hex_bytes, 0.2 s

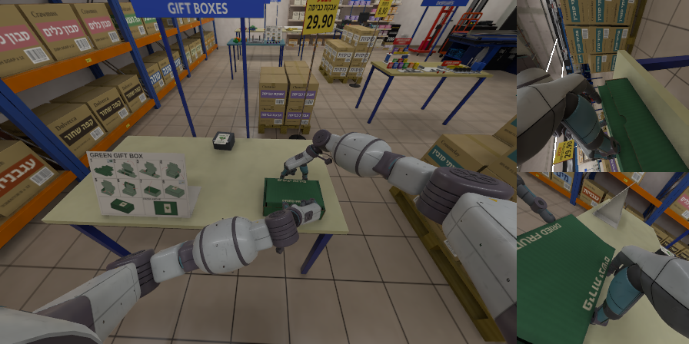R 176 656 598, 0 100 -6, -100 0 4, 63, tips 21 0 154, 19 114 155, 9 54 87. L 174 597 416, -4 54 84, -100 0 -5, 68, tips 26 4 153, 22 -114 155, 8 -54 93. Base. Head 8 45. Camera 1499, 0 71 71, 100 0 0

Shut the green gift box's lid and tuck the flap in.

8008008008008008006B880B7DA7F28128337F38008048328AA8038A480C8F88088B37EF7D5809800800800800800800800800800800800
